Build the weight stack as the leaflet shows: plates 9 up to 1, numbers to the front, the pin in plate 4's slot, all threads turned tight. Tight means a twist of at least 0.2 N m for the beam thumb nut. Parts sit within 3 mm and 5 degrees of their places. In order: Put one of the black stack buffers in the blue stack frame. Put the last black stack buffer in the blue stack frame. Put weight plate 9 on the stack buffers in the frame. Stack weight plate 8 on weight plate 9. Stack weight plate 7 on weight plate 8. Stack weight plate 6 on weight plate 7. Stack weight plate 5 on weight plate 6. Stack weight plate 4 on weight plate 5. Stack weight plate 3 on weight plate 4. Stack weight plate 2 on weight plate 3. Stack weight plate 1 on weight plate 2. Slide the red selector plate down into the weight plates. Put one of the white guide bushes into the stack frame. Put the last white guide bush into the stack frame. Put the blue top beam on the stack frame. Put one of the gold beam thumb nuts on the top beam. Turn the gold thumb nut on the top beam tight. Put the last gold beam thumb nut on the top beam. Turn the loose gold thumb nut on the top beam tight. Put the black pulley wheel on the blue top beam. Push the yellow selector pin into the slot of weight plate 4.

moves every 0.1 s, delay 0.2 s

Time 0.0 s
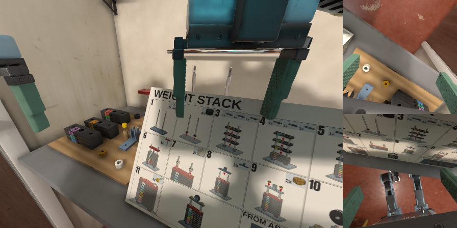C525 R517519292499600501600501494110e583501272 L434528299500600500400500506110e382491243 E503525

hold
R500498500 L500498500
R500494499e500494499 L500494499e502491496
R500488499e500488498 L500487499e503483493
R500482499e499482496 L500482499e504477493
R500478499e498479495 L500479499e505475494
R500474499501500500500e497477495 L500474500501500500500e506474494
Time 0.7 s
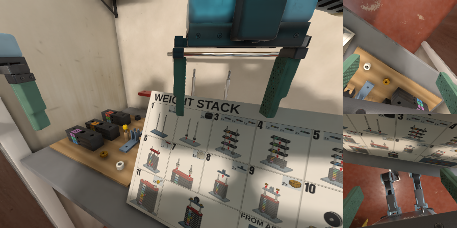C525 R517519293499600501600501494110e582501272 L434527300500600500400500506110e383490243 E503525

R500475500e497478495 L500475500e505475495
R500479500e498479496 L500478500e504477496
R500481501e499480496 L500480500e503478497
R500480501e498479496 L500480500e503478497
R500478500e498479496 L500479500e503478497
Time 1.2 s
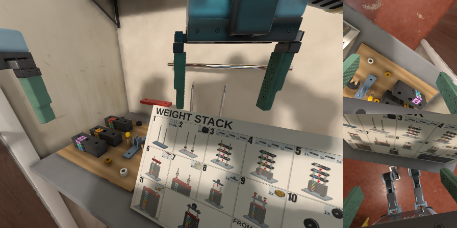C525 R518518296499600502600501494110e581501273 L434526303500600501400500506110e386488243 E503525

R500479499e499480496 L500480500e503479498
R500480500e498480497 L500480500e503479498
R500481500e499480497 L500480500e502479498
R500479500e498478496 L500478500e503478497
R500479500e499479496 L499480500e503479498
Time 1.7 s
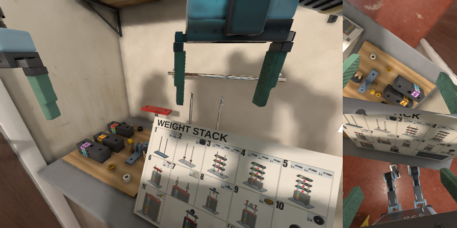C525 R518517299499600502600501494110e581502274 L434526306500600501400500506110e388489245 E503525

R500480500e499480497 L500480500e502479498
R500480500e499480497 L500479500e502478498
R500479500e499479496 L500479500e503477497
R500479500e499479496 L500480500e503477497
R500479500e498479497 L500479500e503477498
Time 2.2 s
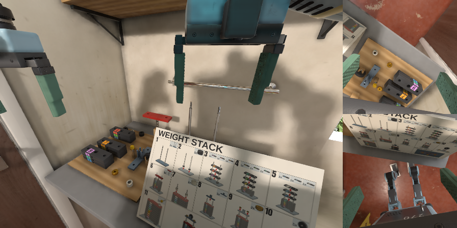C525 R518518303499600502600501494110e580502275 L434526309500600501400500506110e389488247 E503525

R500482501e499480497 L500481501e502477498
R500487501e501482498 L500487501e501478499
R500493502499500500500e501489499 L500494502499500500500e501485500
R500499502 L500499502
hold
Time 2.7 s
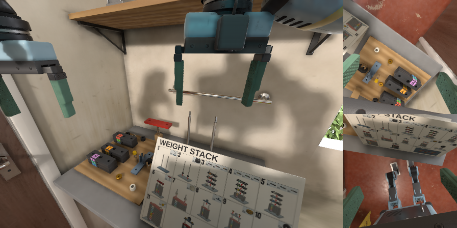C525 R518522308499600501600501494110e580504279 L435531315500600500400500506110e391488251 E503525

R500499500
hold
hold
R511499482e518491488
R522499464e534489480
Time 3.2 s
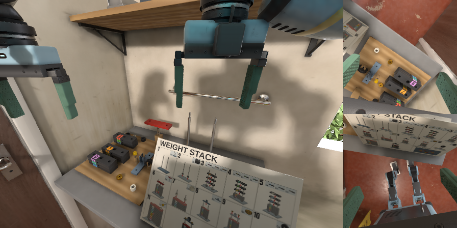C525 R519522307499600501600501494110e580504279 L435530314500600500400500506110e391488251 E503525

R529498452e541494478
R531499447e540499478
R529499450e537500477
R518499469
R506499489
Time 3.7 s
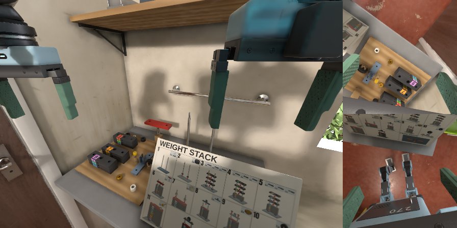C525 R532522284499600502600501494110e600501267 L435530315500600500400500506110e391488251 E503525

hold
hold
hold
R517507498
R534514498
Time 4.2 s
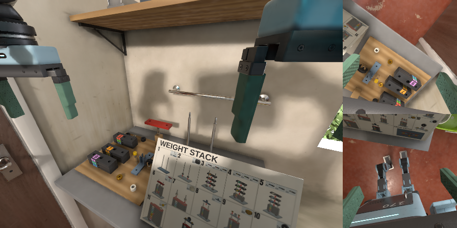C525 R534522281500600501600500494110e602502266 L435530314500600500400500506110e391488251 E503525

R544520496 L501500500
R546523493e541526480
R545526489e541527475
R544527486e539529472
R541529483e536530469
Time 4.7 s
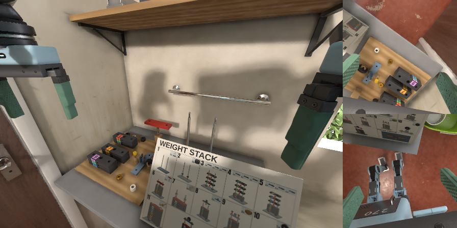C525 R555533278499600501600501494110e621514257 L435530314500600500400500506110e391488251 E503525

R538530480499500500500e532530467
R530525481
R520519485
R510511492
R503503497
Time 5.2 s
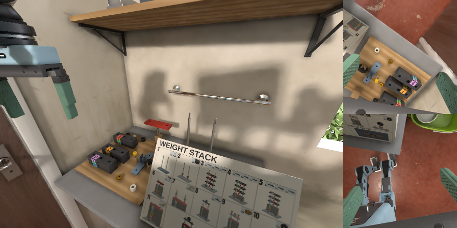C525 R573548269499600501600501494110e636529241 L435531315500600500400500506110e391488251 E503525

hold
hold
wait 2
L497499499500499500500
L494498499501498500500
L490498498501497501500
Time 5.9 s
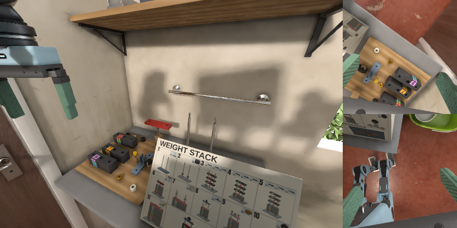C525 R574548268499600501600501494110e637530240 L434530314500600500400500506110e391488251 E503525

L487497497501496501500
L484496497502494501500
L482496496502493501500e494500486
L479496494502493501500e494499483
L476495493503492500500e491501482
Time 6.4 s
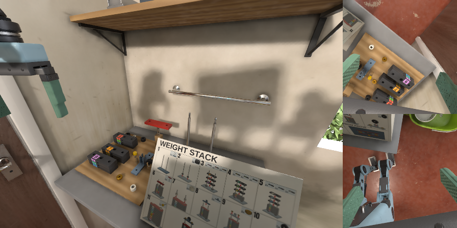C525 R574548268499600501600501494110e637530240 L428529313498600503400498498110e387489246 E503525

L473495492503491500500e489503481
L471497490502490501500e489504481
L470497489502489500500e488505479
L469498487503489500500e487506478
L467500486503488500500e486508477
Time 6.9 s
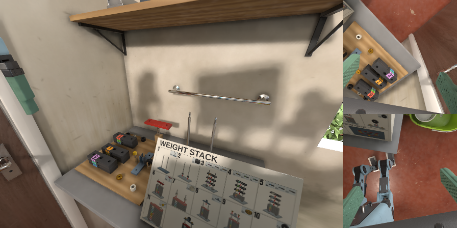C525 R574548268499600501600501494110e637530240 L413526309497600507402498481110e381490236 E503525

L467501485502488499500e486510477
L466503484502488498500e486512476
L467506483502488497500e485515476
L468509482502488497500e485517477
L470512481501488497500e485519478
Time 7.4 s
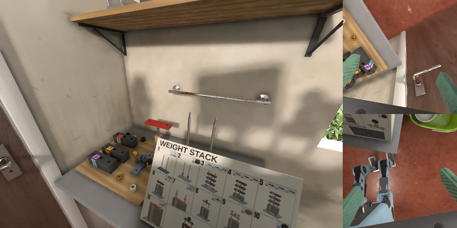C525 R574548268499600501600501494110e637530240 L395527301498599512409503459110e373497223 E503525

L472514482501488497500e485521480
L474517483500489496500e485523482
L477520485500489495500
L480522486500490495500
L484523488499491495500e486528488
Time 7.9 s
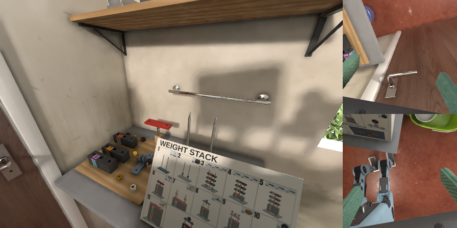C525 R574548268499600501600501494110e637530240 L378536291503599514422511439110e364509212 E503525

L487525490499492495500e486530492
L491527493499494495500e488530495
L495527496499495495500e489530498
L499526499498496495500e489531502
L502525501498497496500e490529506
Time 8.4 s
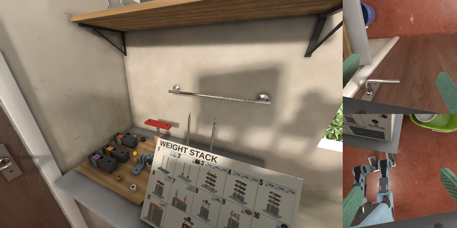C525 R574548268499600501600501494110e637530240 L372548286510598514432517429110e357525208 E503525

L506525504498498497500e492527508
L509523506498498497500e493526511
L511521508e494524514
L513518509499500499500e495522516
L516516510499501500500e496519518
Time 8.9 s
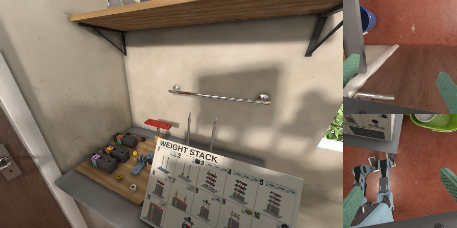C525 R574548268499600501600501494110e637530240 L374561288517598512437520425110e353540213 E503525

L517513512499502501500e497515520
L517511512499502502500e498512522
L518509512500502502500e498511521
L518506512501503503500e499507521
L517504511501503504500e500503521
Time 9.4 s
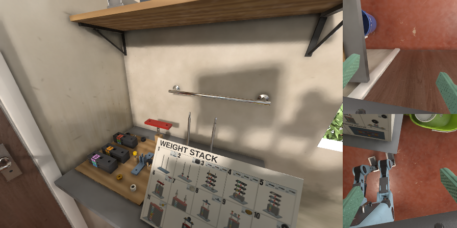C525 R574548268499600501600501494110e637530240 L383569294516598510435518426110e352548223 E503525

L517502511500502505500e501502521
L516500510501502506500
L515499509502502506500
L513498509502502506500e503496518
Re500498498 L512497508502501507500e503492516
